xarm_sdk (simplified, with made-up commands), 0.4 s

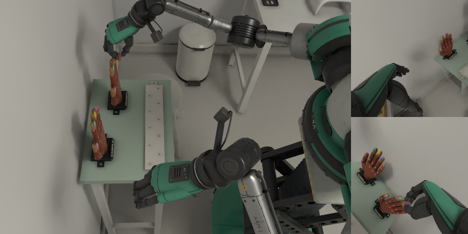R 660 -268 281, 8 -16 -98, 93 36 1, 8, tips 16 35 124, 23 58 125, 6 58 125, -10 43 56, -22 42 51. L 477 218 375, 0 0 -100, -100 0 0, 96, tips 15 12 123, 21 -106 124, 4 -106 125, -13 -107 122, -28 -104 102. Base. Camera 494 484 1023, -3 -58 -82, -100 -5 7
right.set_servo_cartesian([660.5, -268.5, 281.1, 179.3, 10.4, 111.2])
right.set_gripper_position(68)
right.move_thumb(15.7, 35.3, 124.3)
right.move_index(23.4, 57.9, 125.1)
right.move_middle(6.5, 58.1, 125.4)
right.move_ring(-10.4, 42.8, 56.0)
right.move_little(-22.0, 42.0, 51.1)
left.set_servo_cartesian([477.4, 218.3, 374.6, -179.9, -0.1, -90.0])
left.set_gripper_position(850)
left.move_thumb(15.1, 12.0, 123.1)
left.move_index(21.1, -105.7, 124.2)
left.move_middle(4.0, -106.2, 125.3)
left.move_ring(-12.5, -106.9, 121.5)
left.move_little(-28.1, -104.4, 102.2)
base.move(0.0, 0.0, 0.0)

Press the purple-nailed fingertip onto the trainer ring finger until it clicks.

right.set_servo_cartesian([691.4, -301.9, 260.2, 179.1, 10.8, 106.8])
right.set_gripper_position(0)
right.move_thumb(15.7, 51.4, 118.4)
right.move_index(22.4, 52.0, 122.9)
right.move_middle(5.8, 48.2, 120.6)
right.move_ring(-10.2, 42.3, 56.1)
right.move_little(-21.6, 42.1, 51.3)
left.set_servo_cartesian([477.3, 218.1, 374.7, -180.0, -0.1, -90.0])
base.move(-0.1, -0.1, 0.0)
